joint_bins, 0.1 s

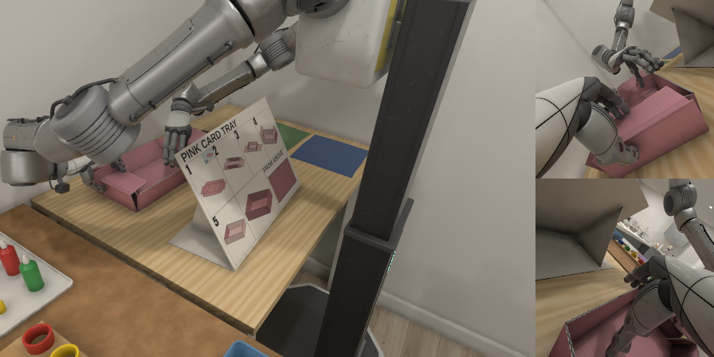R joints 46 17 -75 52 -54 60 71, 477 94 78, -17 31 -93, -48 80 36, 104, tips 9 -10 133, 25 113 135, 6 113 135, -11 113 132. L joints 31 42 -38 56 128 -75 -105, 566 275 68, 0 -50 -87, -1 87 -50, 56, tips 13 -15 134, 25 -86 136, 6 -87 136, -11 -87 131. Torso joints 940. Base. Camera -196 785 630, 40 -74 -54, -86 -51 7

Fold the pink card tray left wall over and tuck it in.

124 129 133 130 131 122 130 255 128 128 128 128 128 128 128 128 128 128 128 128 128 128 128 128 128 128 128 128 128 128 128 128 128 128 128 128 128 128 128 128 128 128 128 128
